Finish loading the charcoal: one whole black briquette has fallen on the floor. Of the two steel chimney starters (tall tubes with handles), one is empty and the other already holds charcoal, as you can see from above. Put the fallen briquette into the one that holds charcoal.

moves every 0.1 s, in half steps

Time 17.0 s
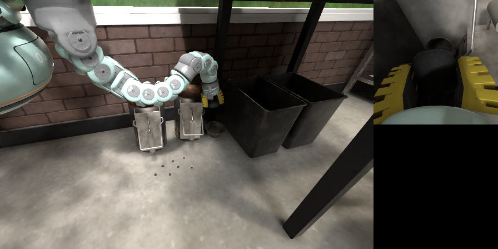C536 R534594432525595519403526498046e493560397

R457472601507508508500
R452474598506508507500e470460574
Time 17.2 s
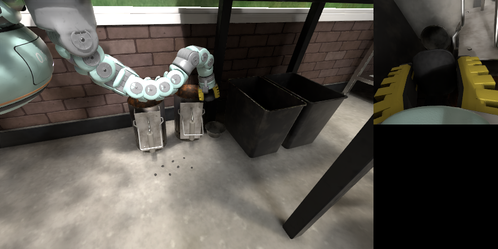C536 R530591442522595521403523501046e492558406

R446478598506508505500e457454573
R438476598506510505500e450458578
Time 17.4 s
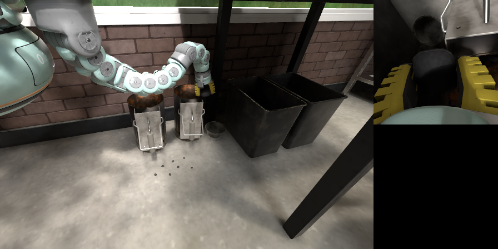C536 R526590451520595522402520504046e488554412

R430474600505508503500e446470577
R437486584502506501500e453486564
